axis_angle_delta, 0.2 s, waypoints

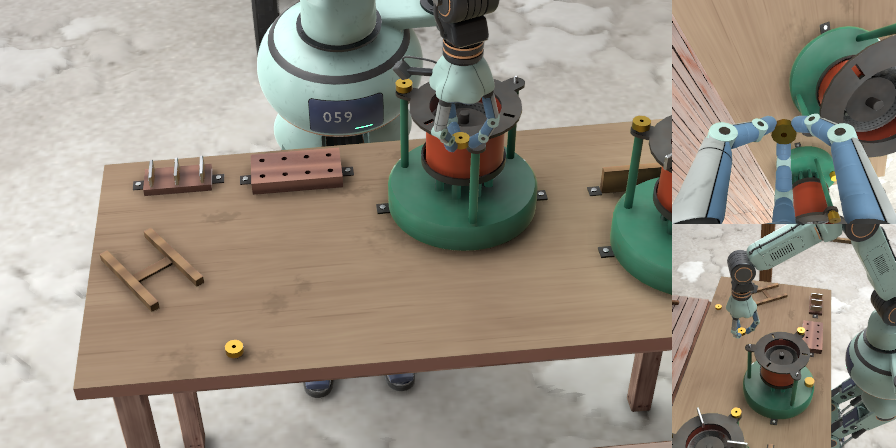R 475 150 254, 0 -1 -100, -68 73 -1, 22, tips 0 -18 145, 16 9 146, -17 10 146. Base. Camera 1838 -93 1289, -75 2 -66, 8 100 -5

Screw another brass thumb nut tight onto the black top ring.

position: -1.9 1.1 2.0; rotation: 0.04 0.03 1.00 9.5; gripper: 0.7; thumb: 0.0 1.4 -0.7; index: -1.9 -0.9 -1.0; middle: 1.8 -1.1 -1.1
base: 0.0 0.0 0.0
